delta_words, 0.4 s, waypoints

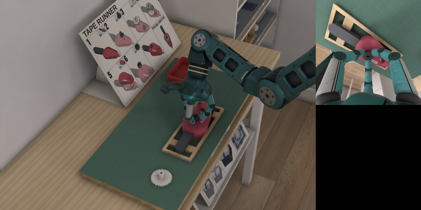R 80 1014 1033, 0 100 0, 41 0 91, 22, tips 0 -20 152, 16 9 152, -17 10 152. Camera 1098, -2 68 73, 100 3 0

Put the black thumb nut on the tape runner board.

R left 10 up 20 away 5 cw 5 close 14t500508496i487493493m512493494
